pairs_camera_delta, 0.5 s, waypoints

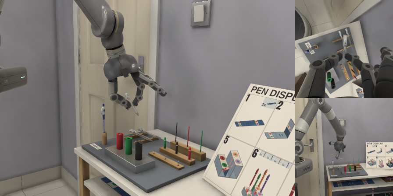R -57 12 920, 23 85 48, 92 -35 19, 5, tips 0 -16 176, 30 112 167, 0 13 178, -30 112 167. Base. Camera 1118, 3 -98 -19

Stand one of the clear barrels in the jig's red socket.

position x=-11 y=-22 z=-42 rotation rx=+28.8 ry=+20.9 rz=+0.8 grip=-5 thumb thumb_x=+0 thumb_y=+4 thumb_z=-1 index index_x=+0 index_y=-1 index_z=+0 middle middle_x=+0 middle_y=-7 middle_z=-3 ring ring_x=+0 ring_y=-1 ring_z=+0 | base forward=+0 left=+0 turn_left=+0.0
